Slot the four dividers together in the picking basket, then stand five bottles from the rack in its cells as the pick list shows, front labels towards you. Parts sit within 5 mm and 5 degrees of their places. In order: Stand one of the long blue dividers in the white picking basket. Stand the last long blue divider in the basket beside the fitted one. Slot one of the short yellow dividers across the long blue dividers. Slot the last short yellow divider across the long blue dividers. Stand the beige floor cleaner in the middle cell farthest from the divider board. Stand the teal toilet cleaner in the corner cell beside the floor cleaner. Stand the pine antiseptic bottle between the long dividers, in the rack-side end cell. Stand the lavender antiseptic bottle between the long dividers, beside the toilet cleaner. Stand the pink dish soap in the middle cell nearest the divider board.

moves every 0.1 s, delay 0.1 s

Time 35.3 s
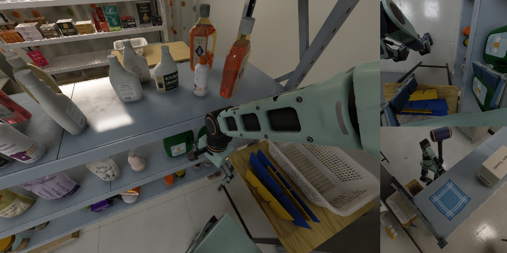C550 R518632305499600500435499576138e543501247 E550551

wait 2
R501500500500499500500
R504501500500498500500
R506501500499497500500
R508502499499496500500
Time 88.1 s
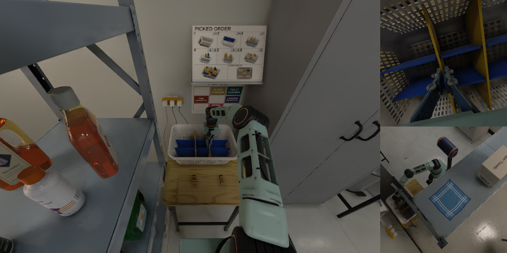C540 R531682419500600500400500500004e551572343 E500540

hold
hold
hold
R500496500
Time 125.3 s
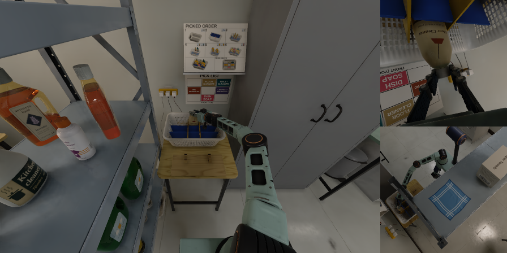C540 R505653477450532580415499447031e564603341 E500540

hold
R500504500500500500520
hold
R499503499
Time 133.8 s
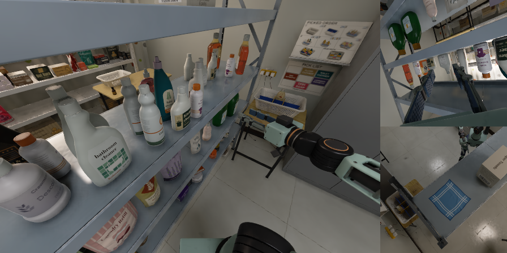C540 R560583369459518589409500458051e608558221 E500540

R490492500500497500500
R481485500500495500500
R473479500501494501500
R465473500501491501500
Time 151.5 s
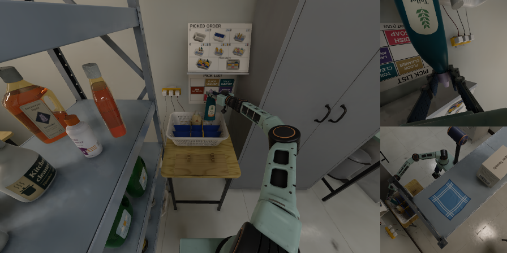C540 R535614479449514585414501448028e580590333 E500540

R501506499
hold
hold
hold
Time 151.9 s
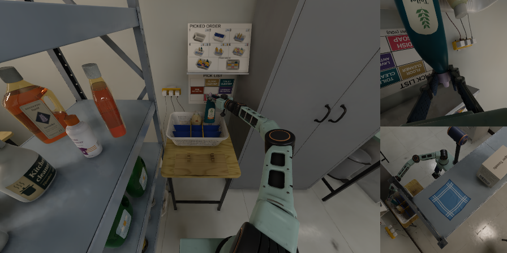C540 R535618479449514585414501449028e580591334 E500540

hold
hold
R499496498
hold
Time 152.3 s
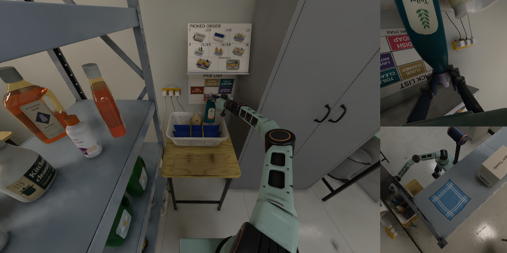C540 R535618479449514585414501449028e580591333 E500540

hold
R501498499
hold
hold
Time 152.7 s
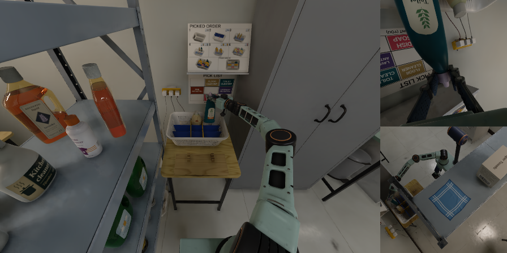C540 R535617479449514585414501449028e580591333 E500540

R501500500
R501502501
R501506502
R501509501501500500500
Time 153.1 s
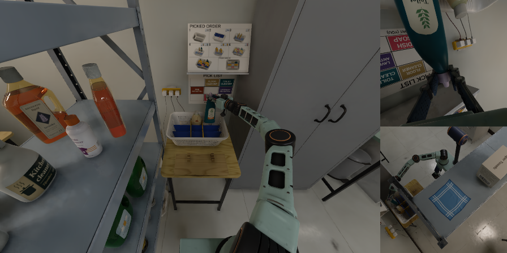C540 R535618479449514585414501449028e580592334 E500540

R500514500
R500519499
R500525499
R501530499
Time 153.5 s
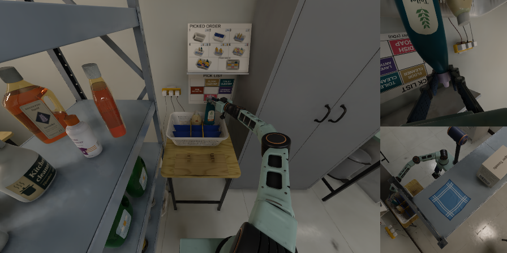C540 R536625480449513585414501448028e578597334 E500540

R500531499
R499527499
R499519499
R501513499
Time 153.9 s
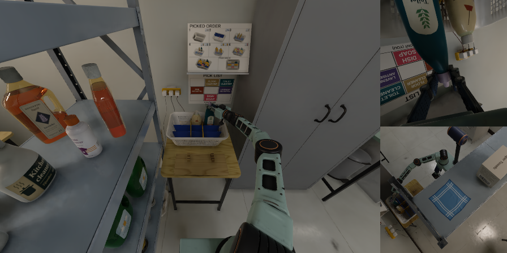C540 R536638480449513585414501448028e575607335 E500540

R500507499
R500504499499500500500
hold
R500506500499500500520
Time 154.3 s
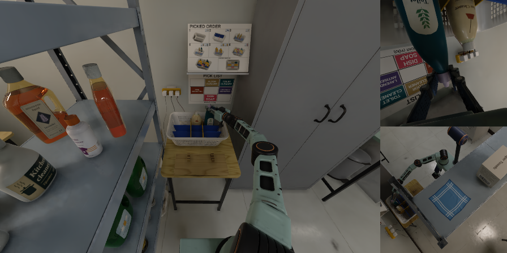C540 R536642480449513585414501449028e573609336 E500540

hold
R500505499
hold
hold
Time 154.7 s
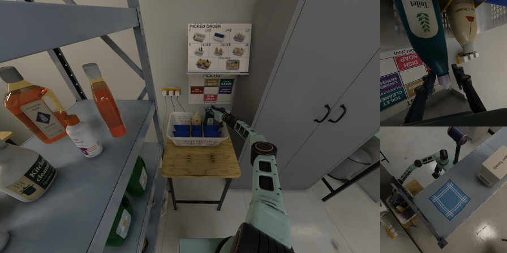C540 R536643480449513585414501449048e572610336 E500540

hold
hold
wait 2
R499501501
hold
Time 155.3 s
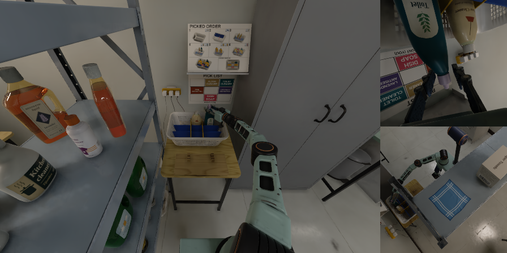C540 R536643480449513585414501449048e572610336 E500540

R500501500
hold
hold
R501497500
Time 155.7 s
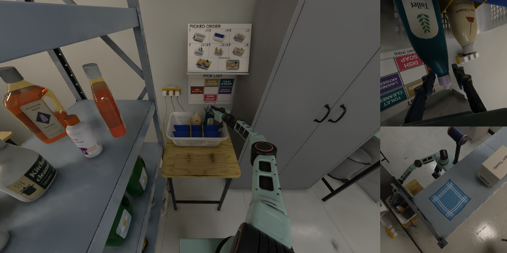C540 R536643480449513585414501449048e572610336 E500540

R502493500
R502491499
R501493499
R501495500
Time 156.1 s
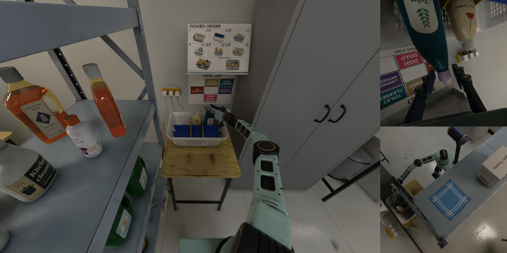C540 R536641480449514585414501449048e574608336 E500540

R500498500
hold
hold
R500500500500500500460
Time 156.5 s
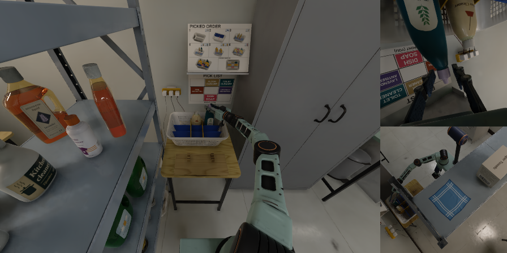C540 R536640480449514585414501449048e574607335 E500540

R500500500500500500460
R500500500500500500460
R500500500500500500462
hold
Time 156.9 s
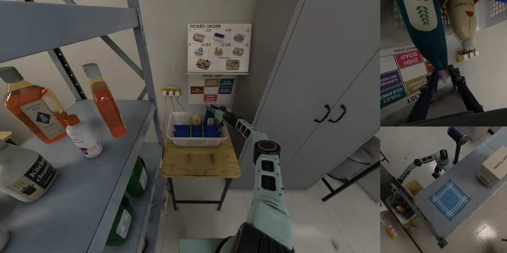C540 R536640480449514585414501449029e574607335 E500540

hold
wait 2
R501498500
R500495500
R500492500
